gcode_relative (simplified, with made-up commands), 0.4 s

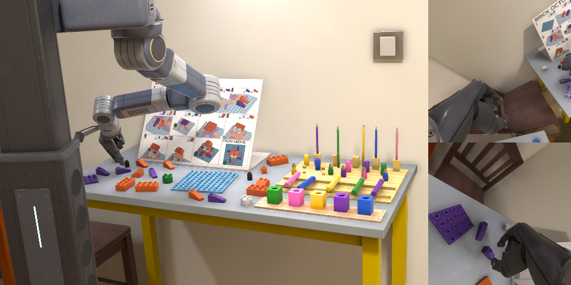R 445 -10 46, 22 -30 -93, 81 59 0, 14, tips 15 26 124, 15 68 126, 6 43 74, -10 41 66, -22 39 60. L 403 320 312, 0 -1 -100, -99 17 0, 14, tips 15 -26 124, 15 -68 126, 6 -44 74, -10 -40 66, -21 -39 60. Base. Camera -1321 -552 600, 95 12 -27, 11 -99 -7

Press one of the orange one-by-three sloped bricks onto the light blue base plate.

T1 G91 G1 X-0.2 Y0.2 Z8.4
T2 G91 G1 X0.0 Y0.0 Z0.0 A0.0 B0.0 C0.0 S14.5
